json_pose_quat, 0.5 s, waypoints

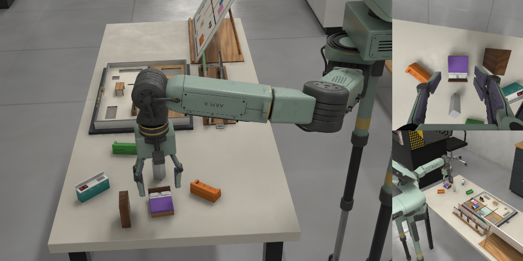R 734 312 73, 0 0 -100, 99 13 -1, 71. Camera 661 1231 838, -1 -83 -56, -100 4 -3
{"arm": {"position": [0.734, 0.312, 0.073], "rotation": [0.001, -0.661, -0.751, 0.002], "gripper": 0.071}}

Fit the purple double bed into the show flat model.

{"arm": {"position": [0.735, 0.313, 0.025], "rotation": [0.003, -0.660, -0.751, -0.002]}}
